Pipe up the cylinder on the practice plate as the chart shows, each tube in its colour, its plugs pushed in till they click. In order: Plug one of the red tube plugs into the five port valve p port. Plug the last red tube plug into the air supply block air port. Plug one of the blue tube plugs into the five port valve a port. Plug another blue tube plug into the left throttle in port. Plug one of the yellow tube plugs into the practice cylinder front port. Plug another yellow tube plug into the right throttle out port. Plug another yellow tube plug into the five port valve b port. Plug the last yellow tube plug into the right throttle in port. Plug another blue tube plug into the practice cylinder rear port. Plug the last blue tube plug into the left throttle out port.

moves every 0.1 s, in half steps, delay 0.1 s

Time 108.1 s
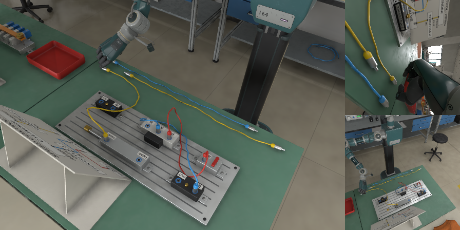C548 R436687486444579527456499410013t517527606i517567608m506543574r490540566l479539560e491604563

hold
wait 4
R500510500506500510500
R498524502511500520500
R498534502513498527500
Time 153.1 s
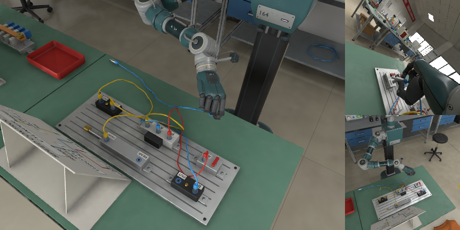C548 R532663392490589455529460413002t518534606i521557608m506545562r490543555l478542551e484632502

R427488469484468537500
R427490467484466539500
R429490465482464539500
R433492467484468537500
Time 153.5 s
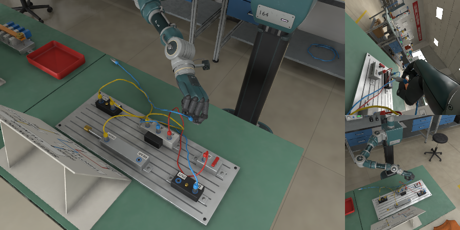C548 R515661384480579442560463429002t518534606i519557608m506545562r490543555l478542551e480619504

R441492472485474533500t501508497i501492496
R445494476487476529500t501507498i501493497
R441500478489476532500t501505498i501494497
R433502473487472535500
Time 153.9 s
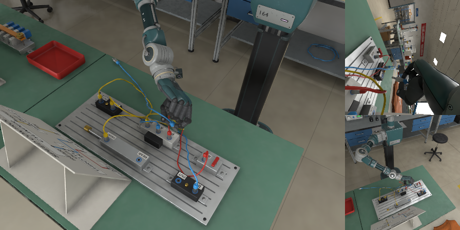C548 R502659378476566429580473447002t519534607i519557608m506545562r490543555l478542551e481595496

R429516471486468539500i501495497e518496449
R423528467486466539500e512538452
R429546469489472534500i501494497e510566456
R447556476493482524500e507580464
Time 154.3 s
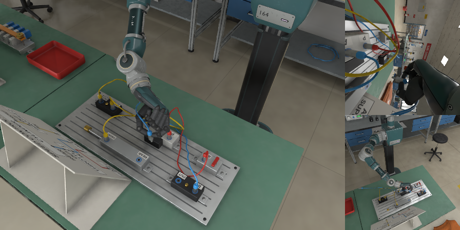C548 R485663371477552418595493469002t519534607i519557608m506545562r490543555l478542551e485591485

R469556485496490512500t499506497
R484544495
R496528500
R502512500
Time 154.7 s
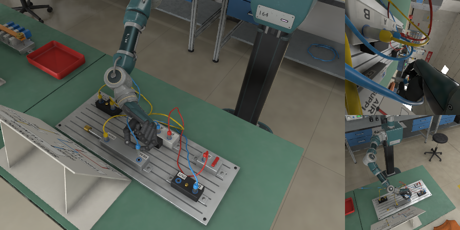C548 R479674368480548415597499476002t518534606i519557608m506545562r490543555l478542551e486605480

R504504500
hold
hold
R502498500
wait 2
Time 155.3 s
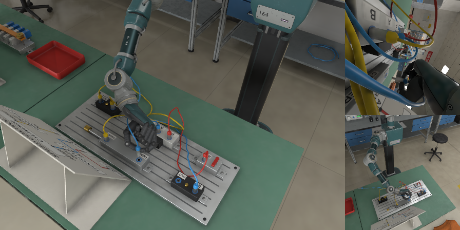C548 R479675368479548415597499476002t518534606i519557608m506545562r490543555l478542551e487606479

hold
R502508502498500496500
R500518502496500490500
R500522500
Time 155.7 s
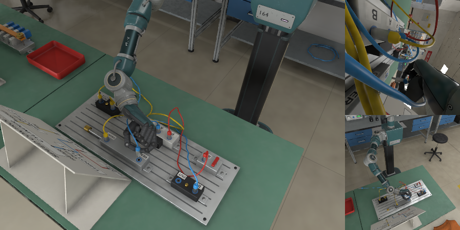C548 R479676368480548415597497476002t518534606i519557608m506545562r490543555l478542551e487607479

R502518500
R504514500
R504512502
R504506500
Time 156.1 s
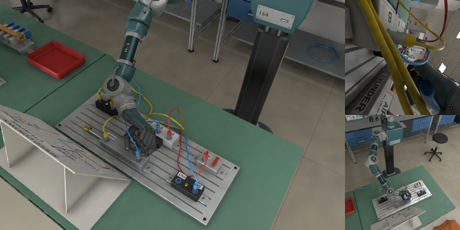C548 R479680367481548414597494476002t518534606i519557608m506545562r490543555l478542551e488612478

hold
hold
Rt501506497i501493496
R502498502t501508496i501491495
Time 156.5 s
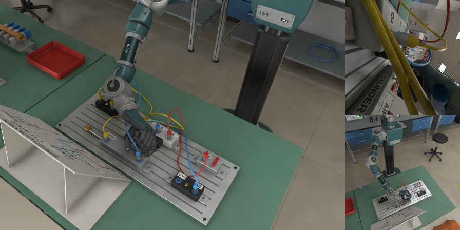C548 R479681367481548414597494476002t517534606i519557608m506545562r490543555l478542551e488613478

R502488502t501509496
R502478502t501508497i502492496
R504476500t500505498i501494497
R504484500
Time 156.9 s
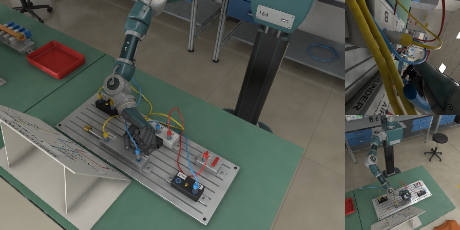C548 R479678368481548414597495476002t518534606i519557608m506545562r490543555l478542551e488611478

R504490502
R502492502
hold
hold
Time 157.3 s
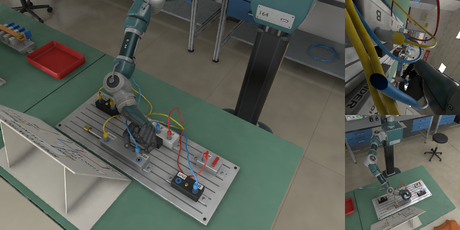C548 R479677368481548414597495476002t518534606i518557608m506545562r490543555l478542551e487610479

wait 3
R504502500
R506506502
R506512502
R504514502
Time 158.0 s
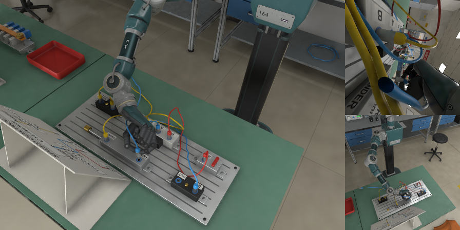C548 R479677368481548414597495476002t518534606i518557608m506545562r490543555l478542551e487610479

R502516500
R502514500
hold
R504502502
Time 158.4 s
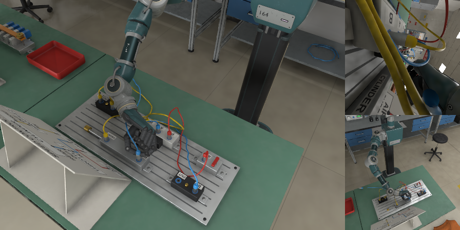C548 R479681367481548414597494476002t517534606i518557608m506545562r490543555l478542551e488613478

hold
hold
R502488502
R504478502t501507497
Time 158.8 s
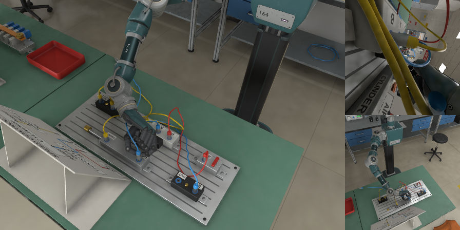C548 R479681368481548414597494476002t517534606i518557608m506545562r490543555l478542551e488613478

R502476500t501505498
R502484500
R504490500
R504492502
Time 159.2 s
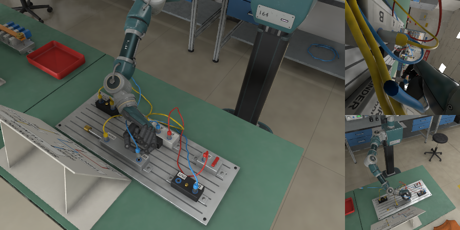C548 R479677368481548414597495476002t518534606i518557608m506545562r490543555l478542551e487610479

hold
hold
hold
hold
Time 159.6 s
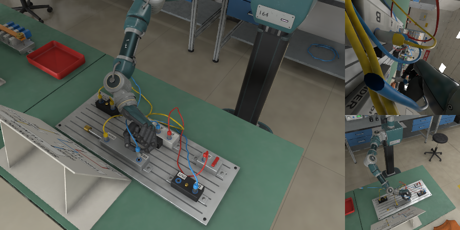C548 R479677368481548414597494476002t518534606i518557608m506545562r490543555l478542551e487610479

hold
hold
R504502500500500502500
R504506500
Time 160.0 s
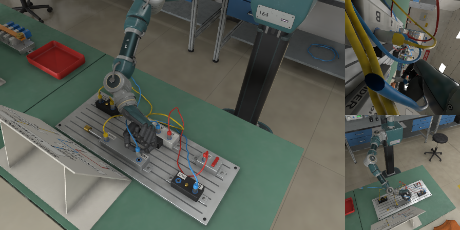C548 R479677368481548414597495476002t518534606i518557608m506545562r490543555l478542551e487610479

R502510500502500502500
R502514500
R504516500
R504514502
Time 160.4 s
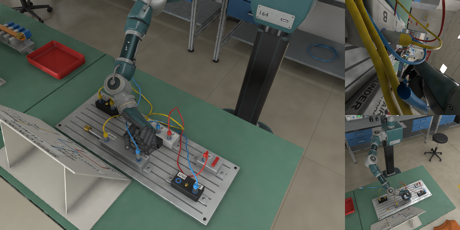C548 R479679367481548415597496476002t518534606i518557608m506545562r490543555l478542551e487611478

R502506502
hold
hold
hold
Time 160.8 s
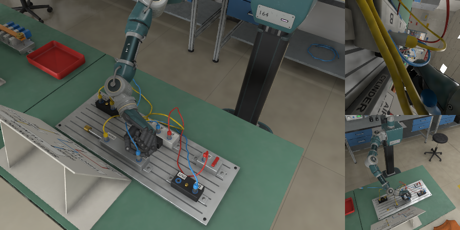C548 R479681368481548415597496476002t518534606i518557608m506545562r490543555l478542551e488612478

R502502498t501509496i502491496m500500501r500500501
R502504498t501513493i502488493l501499501
R502506498498500498500t502516491i503485490
R502506500498500496500t503519489i504483488l501500500
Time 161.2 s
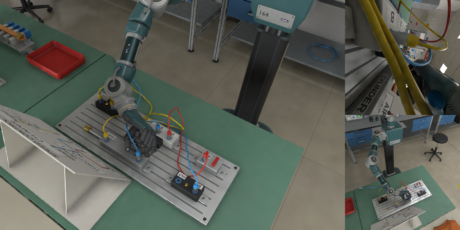C548 R479681367481548414597496476002t517534606i518557608m506545563r490543556l478542551e488613478

R502510502498500496500t503521488i504481487
R502514502498500496500t504523486i505479485m500500499
R500520502498500494500t504525484i506477483
R500524502498500492500
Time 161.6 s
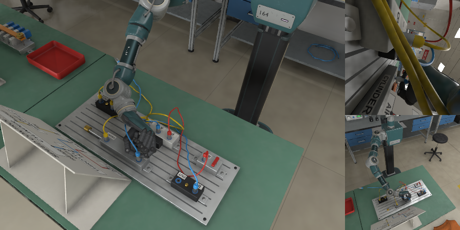C548 R478682367483547414597492476001t517535606i518557608m506545563r490543556l478542551e489615477

R500532504500500492500
R500538502500500494500t505524484
R500534502
hold
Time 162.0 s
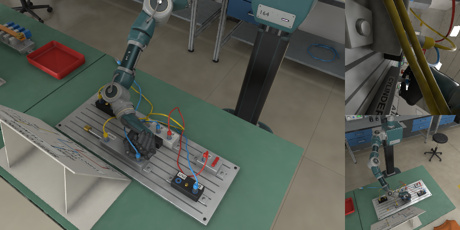C548 R479685367486547413596486476000t513536605i518558608m506545562r490543556l478542551e491620475

hold
R500514502504500506500
R502506502504500510500
R502498502504500510500
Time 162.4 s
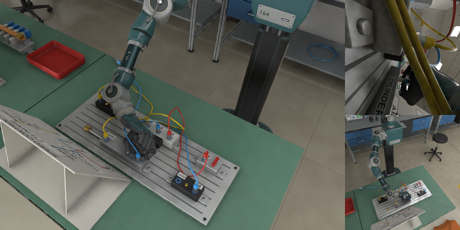C548 R479685367485548414596488476000t513536605i518558608m506545562r490543556l478542551e491620475

R502492502502500510500
R502492502
R502492502500500504500
Rt506522485i505478484r499500499
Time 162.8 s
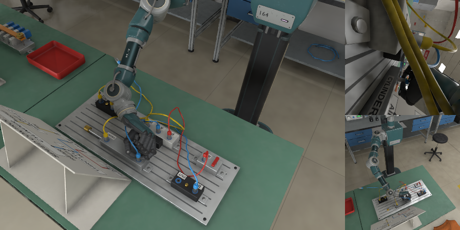C548 R479685367482548414597493476000t515536606i518557608m506545562r490543556l478542551e489617477

hold
Rt506524483i506477482
Rt504521486i504479485
R502496502t502509495i502490495
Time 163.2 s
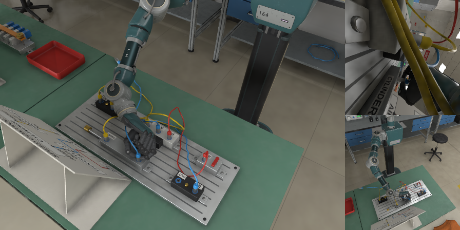C548 R479684367482548414597494477000t515536606i518557608m506545562r489543556l478542551e489616477

Rt500499500i500499500
R504496506t500499500i500501500
R506494510t499498500i499501500
R507486522t500498500i500501499
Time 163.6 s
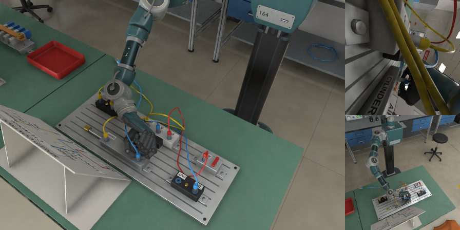C548 R479684368482548414597494476003t515534606i519560609m506545562r489543556l478542551e489616477

R511476534t500496500i499504499m500500501r500500501
R512454543502502500500t501493500i499508499m500499505r500499502l500500503
R512430543502504498500m500499506r501498506l501498505
R504418554502514496500t501497500m500500506r500499504l500499503
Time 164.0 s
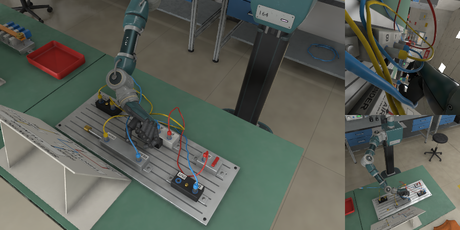C548 R480676375481548414597494475011t516528606i518565608m506544566r490542558l478542553e484610486

R495420568502528494500t502499500m500500506r500497504l501498504
R487438582502540490500m500499505r500498504l500499504e479460615
R482464587504546488500t501500500m500499504l501499503
R480486589504548488500l500500502
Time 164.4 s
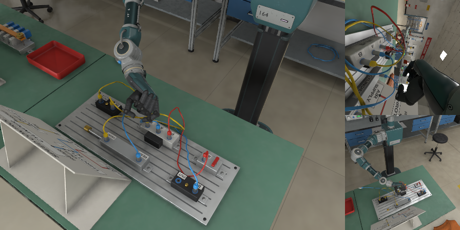C548 R477662390465551421588490454014t517526606i517567608m506543573r490539564l478539558e478599506

R478492587504548488500r500501501
R478498589504548488500r500501501
R476498589504548490500r500501501e520560599
R474500593504550490500e523532585
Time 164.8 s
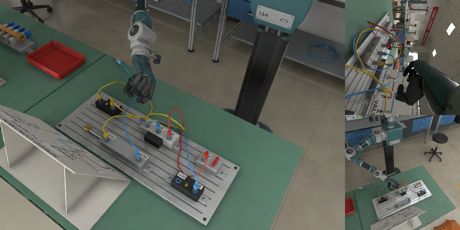C548 R472661410444557440565485426014t517527606i517567608m506543574r490540565l478539559e479609531

R474498591502552490500
R474502589504552490500
R474502589504550490500
R474504591504550488500
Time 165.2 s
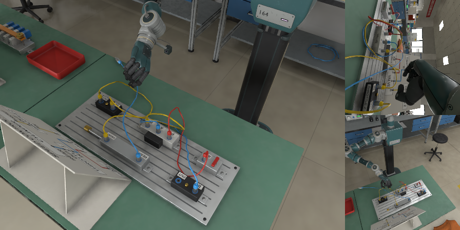C548 R465661430430563465532484407014t517527606i517567608m506543574r490540566l478539559e483612547

R474506591504550488500
R474510591504550488500
R474510591504552490500
R474512591506552490500
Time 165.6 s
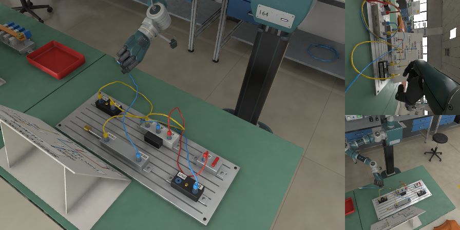C548 R459662451428569493495485401014t517527606i517567608m506543574r490540566l478539559e487608556

R476514591506550488500
R476516589504550488500
R474520589504552488500
R474526589506552488500
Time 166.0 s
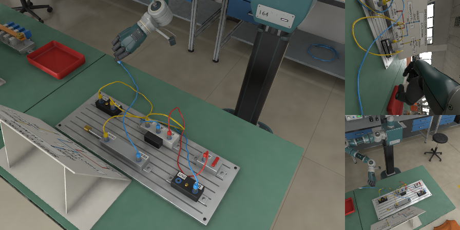C548 R454666471436575520459489410014t517527606i517567608m506543574r490540566l478539559e490605561

R474530589506550488500
R474542589504548488500
R474556589504546490500
R479564573504534492500
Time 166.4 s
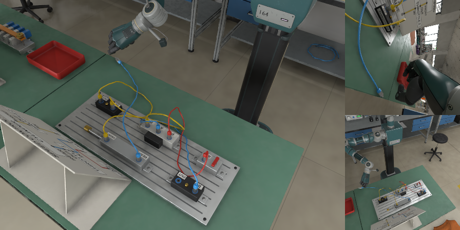C548 R449673491455578543429497430014t517527606i517567608m506543574r490540566l478539559e492603564

R488564548502518496500
R497548524
R502530510500502500500
R502514502
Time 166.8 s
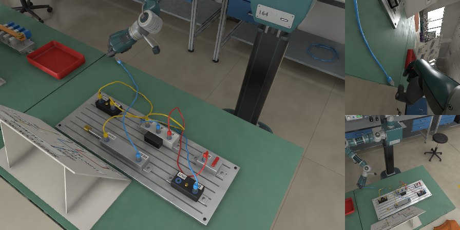C548 R446685501462579549421500439014t517527606i517567608m506543574r490540566l478539559e491604564

R502506500
hold
hold
R504512502510498508500
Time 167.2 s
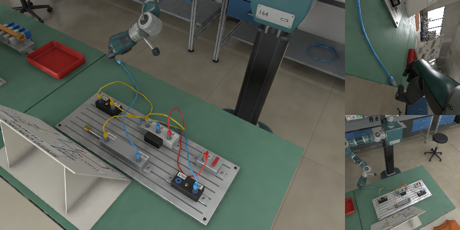C548 R446687501462579549420500439014t517527606i517567608m506543574r490540566l478539559e491605563

R504524506519496515500
R502532506523496517500
R502530504521496517500
R502526500514496513500
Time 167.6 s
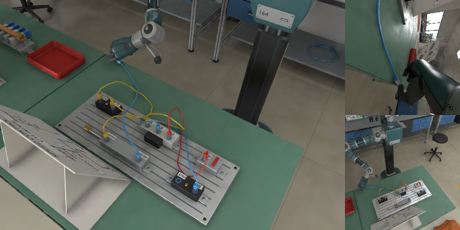C548 R446691502454568557422500437014t517527606i517567608m506543574r490540566l478539559e489609559

R502520498506496504500
R496512498500494500500
R494504494500490500500
R492502494500488502500
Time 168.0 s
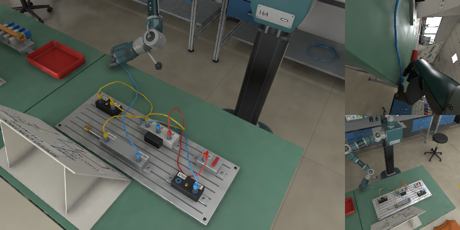C548 R445695501450564558425500434014t517527606i517567608m506543574r490540566l478539559e487613556

R494504492500488500500
R498504496500492500500
R500502498
hold
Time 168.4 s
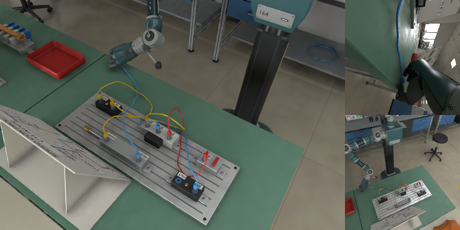C548 R444696500445564555429500429013t517527606i517567608m506543574r490540566l478539559e488613557

Rt501500501
R502502500
hold
Rt501502501i500498500
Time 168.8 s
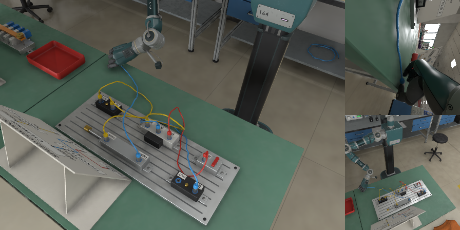C548 R443696500445564554429500429013t517527606i517567608m506543574r490540566l478539559e488613557

Rt501505500i500495500
hold
Ri500495500
Ri501495500
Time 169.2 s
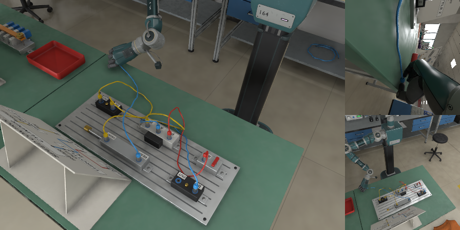C548 R443696500445564554429500429008t517531606i518564608m506543574r490540566l478539559e488612557

Ri501495500
Rt501502500i501495500
Rt500503500i500495500
Rt500503500i500495500
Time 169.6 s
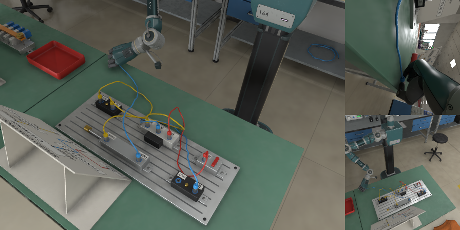C548 R443695500445564554429500429004t517532606i518560608m506543574r490540566l478539559e488612556

Rt501502499i501497498
Rt502512494i503488493m500500498r500500498l501500498
Rt503520487i504481486m500500497r500500497
Rt503523485i504478484m500500497r500500497l501500497
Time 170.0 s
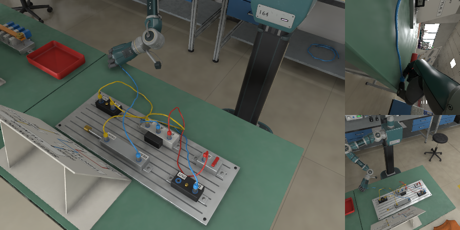C548 R443695500445564554429499429002t518534606i521558607m506543573r490540565l479539558e488612557

Rt503523485i503477484m500500497r500500497
Rt504524485m500500497r500500497l500500498
Rt504524484m500500497r500500497l500500498
Ri505477483m500500497r500500497l500500498
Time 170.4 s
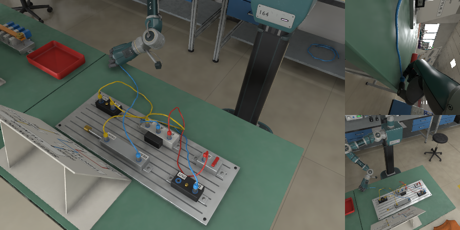C548 R443695500445564554429500429001t517534606i518559608m506543569r490540561l479539556e488612557

R504502502t504523484i505478484m500500497l500501498
R504490500t503519487i504481487m500500497r500501497l500501498
R504472498500500500500t503516490i504483490m500500497l500501498
R508442488498500500500t502514491i503485491l500501498
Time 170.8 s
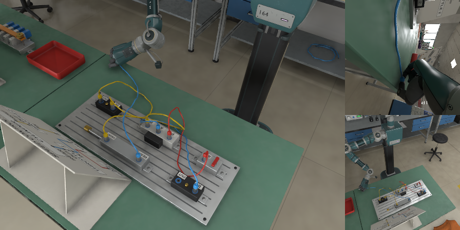C548 R443694500446564554429500429002t518534606i518559608m506543565r490541558l479540553e488612557

R515422475496500498500t501510494i502489494m500501498r500501498l500501498
R526410451490502494500t500505497i501494497m500501498
R535406429482504489500r499501499l500501499
R542414412475506483500m500501499r499502500
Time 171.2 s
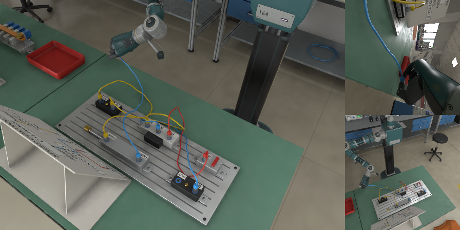C548 R447678492448568551429499430002t518534606i518558608m506544562r490542556l478542551e489608559

R546426404469508479500i501495497m500501500
R548440396467508477500e476510451
R550450392467508479500
R553458386467508479500t500505498
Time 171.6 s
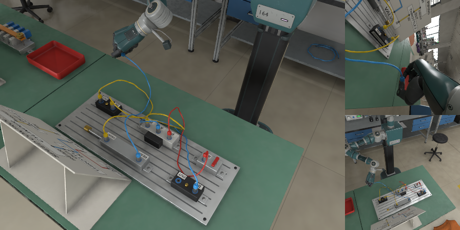C548 R457665470462585536424494435003t518534606i518558608m506545562r490543556l478542550e485610552

R555470386465508477500
R555474386465510477500
R555478386465510477500t500505497
R557480384465508477500e489516422
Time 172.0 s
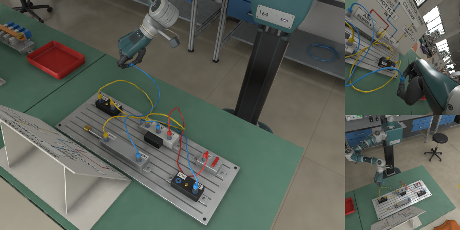C548 R468659445479597515419492442003t518534606i518558608m506545562r490543556l478542550e480614536

R557484384465508479500t500506497i501494497
R555486384465508479500t500507497i501493497
R555490384465508477500t501508496i502492496
R555492384465508477500t501509495i502491495
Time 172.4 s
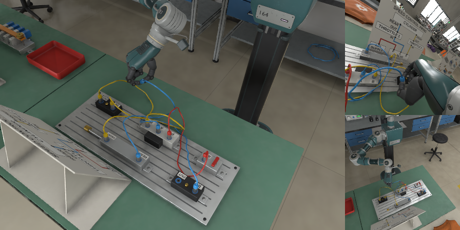C548 R480657419496599491414492450003t517534606i518558608m506545562r490543556l478542550e479619518

R557494384465508479500t501510495i502490494
R557498384465508479500i501489494e521530421
R555504384465508479500e527532423
R555512384465508479500t501511494e533538425
